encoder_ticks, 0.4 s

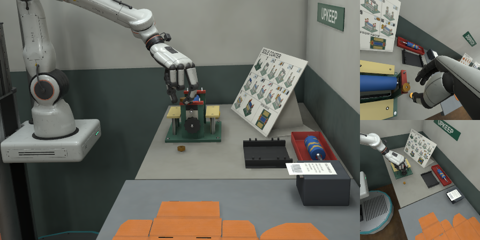R joints 0 -11 127 -52 43 50, 543 -72 167, 2 -7 -100, 83 -56 6, 35, tips 21 38 177, 33 95 178, 9 94 178, -14 57 94, -30 55 84. Torso joints 441. Base. Camera 669 -1569 532, -9 96 -28, 100 8 -5
2043,1918,3498,1455,2540,2612,35,21,38,177,33,95,178,9,94,178,-14,57,94,-30,55,84,441,0,0,2048

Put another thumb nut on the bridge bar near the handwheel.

2148,1913,3532,1721,2367,2270,35,21,38,176,33,95,178,9,94,178,-14,57,94,-30,55,84,441,0,0,2048
